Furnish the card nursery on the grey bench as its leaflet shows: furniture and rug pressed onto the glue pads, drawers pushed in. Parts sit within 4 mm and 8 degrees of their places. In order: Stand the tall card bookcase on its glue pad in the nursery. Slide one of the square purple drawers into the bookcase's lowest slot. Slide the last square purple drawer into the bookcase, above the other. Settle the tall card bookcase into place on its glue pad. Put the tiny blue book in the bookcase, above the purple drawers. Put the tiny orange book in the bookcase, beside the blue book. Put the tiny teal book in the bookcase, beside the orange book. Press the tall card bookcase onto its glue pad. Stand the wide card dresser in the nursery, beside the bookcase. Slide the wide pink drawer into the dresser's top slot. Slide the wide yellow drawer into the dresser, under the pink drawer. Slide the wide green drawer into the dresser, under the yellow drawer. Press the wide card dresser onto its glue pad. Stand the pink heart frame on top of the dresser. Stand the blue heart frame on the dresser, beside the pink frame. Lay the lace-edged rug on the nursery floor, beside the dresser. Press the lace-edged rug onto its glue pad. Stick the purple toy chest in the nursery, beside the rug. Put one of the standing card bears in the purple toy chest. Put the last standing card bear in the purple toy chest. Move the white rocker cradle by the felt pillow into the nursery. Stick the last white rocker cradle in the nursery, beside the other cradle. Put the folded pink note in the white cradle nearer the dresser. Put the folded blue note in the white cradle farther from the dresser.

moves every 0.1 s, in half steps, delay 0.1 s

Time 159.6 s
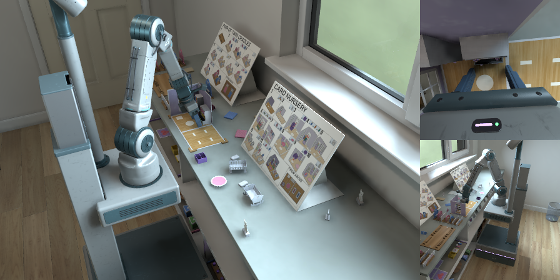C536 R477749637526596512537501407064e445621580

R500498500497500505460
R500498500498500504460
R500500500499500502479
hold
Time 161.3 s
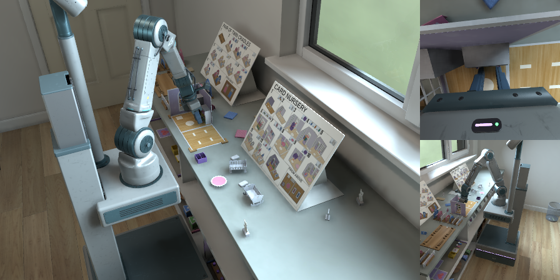C536 R478747637523597510537501407024e446620578

R486456493
R489466495500500500540
R496484498500500500540
R498496499500500500540
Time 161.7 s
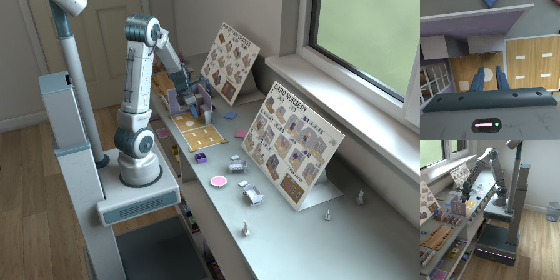C536 R475739635523597511537501407050e442618572

R499500502500500500521
hold
R500500500
hold
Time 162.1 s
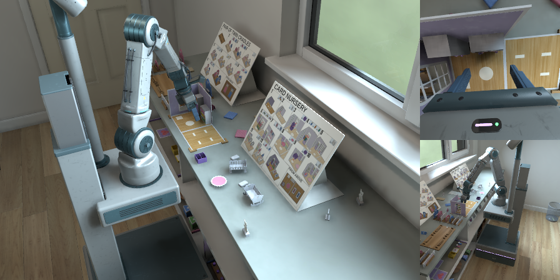C536 R475739636523597511537501407084e442618572

hold
R513486506497500505460
R526472511495500511460
R534466512494500517460
R531464513492500521463
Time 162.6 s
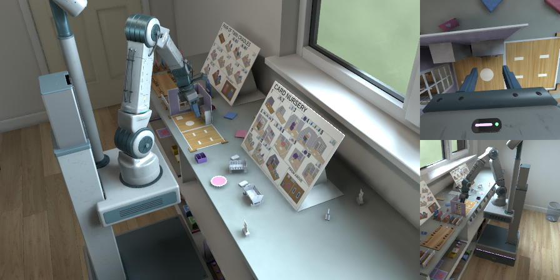C536 R478735637518598508537501407031e445618571

R535466515490500524500
R537476516490500524500
R528502511494500517500
R515522505
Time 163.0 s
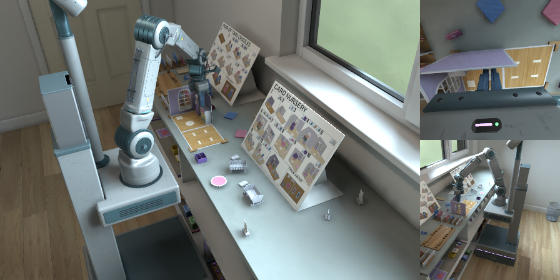C536 R486729640500600501537501407004e454621574

R505524503
R502518501500500500500
R500510500
hold
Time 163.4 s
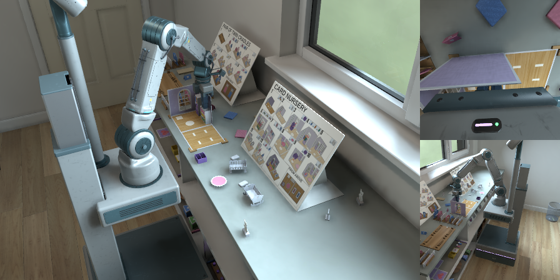C536 R487733641499600501537501407004e456623576

hold
R495488497
R491474496
R489466495
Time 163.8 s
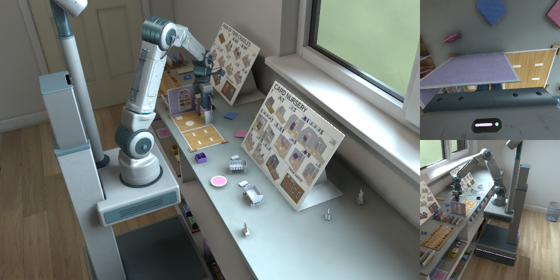C536 R486730640499600501537501407004e454622574

R491468496
R495480497
hold
hold
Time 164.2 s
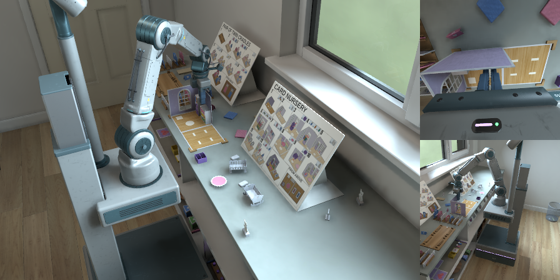C536 R485726640500600501537501407004e452620572

hold
R508496479501502498500
R518492455502504496500
R528488429502508496500
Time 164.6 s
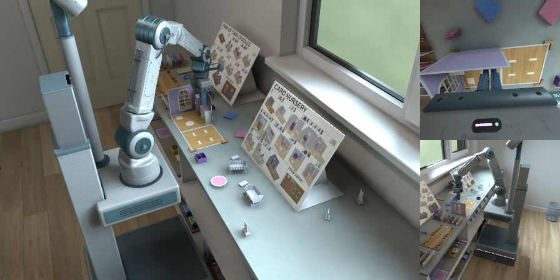C536 R487725635501600502536501407004e450619569

R541486417501510494534
R565490427502512492500
R586496447502512492500
R600504474502512492500
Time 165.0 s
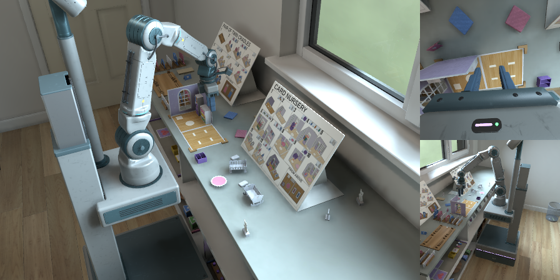C536 R500723620506600503528501404038e448617563

R599508493502510492500
R585508504501508494500
R572508509500508496500e549518513
R574510512501508494500
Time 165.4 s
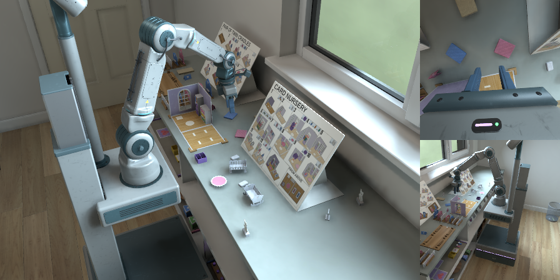C536 R519725620511599503521501402038e458621566

R587514514502510492500
R598516513502510492500
R605518509500512491500
R609522505501514489500
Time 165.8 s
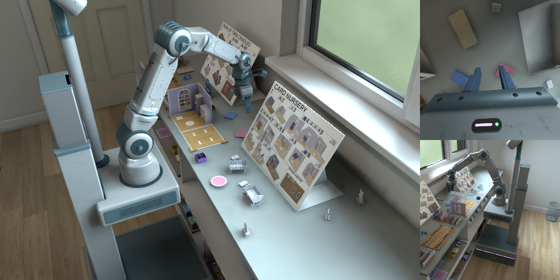C536 R540728622516599502513500401038e471628571

R607524504502516487500
R605524496502516487500
R597526494501516489500
R577520493500512491500
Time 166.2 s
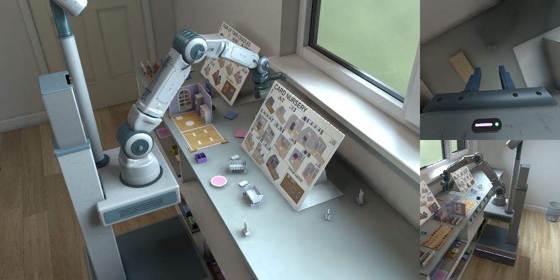C536 R562734622524597501501500400038e483638577

R554514495500508491500
R527506495
hold
R500500500
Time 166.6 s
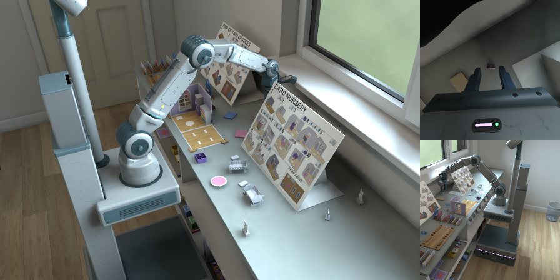C536 R569736621527596500498500400038e486641578

hold
R500502500500502500500
R500514500
R500526500500504500500
R500534500500506500500
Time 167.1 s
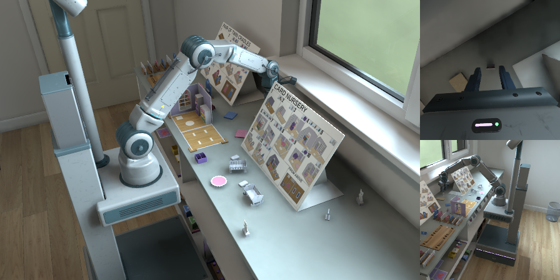C536 R569739621527596499496500400038e487643579

R500532500500506500500
R500526500
R501520498
hold
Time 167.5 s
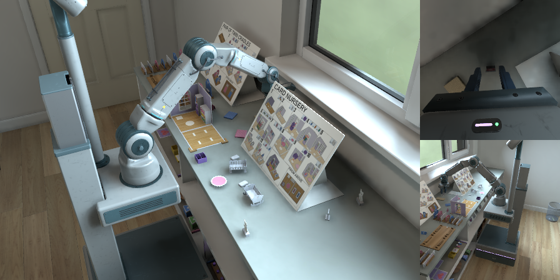C536 R569745621527596499493500400038e488645581

hold
R500500500500500500480
hold
hold
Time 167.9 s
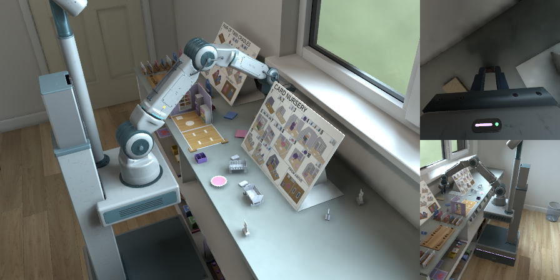C536 R570745621527596498493500400021e488645581

hold
R498500499500500500496
hold
R500500500
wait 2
R497476501500496500500
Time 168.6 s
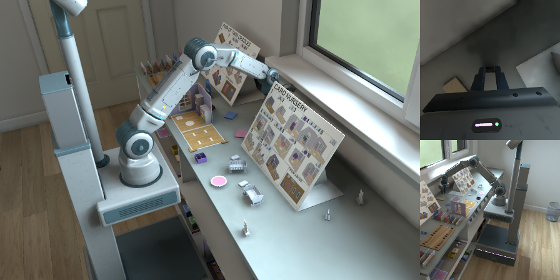C536 R569745621527596498493500400021e488645581

R495452502500488500500
R484436505500466500500
R471436513500442500500
R461444512500430500500
